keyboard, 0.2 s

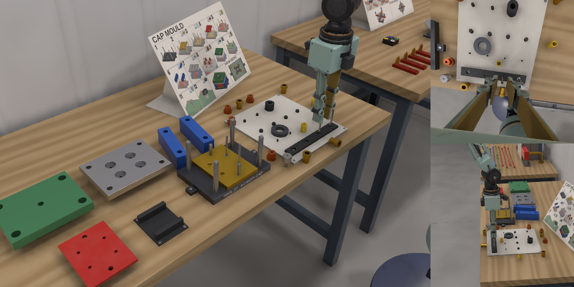R 329 695 1093, 1 100 0, 75 0 67, 26. Camera 780, 0 60 80, 100 0 0

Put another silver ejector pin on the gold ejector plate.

> d1 f8
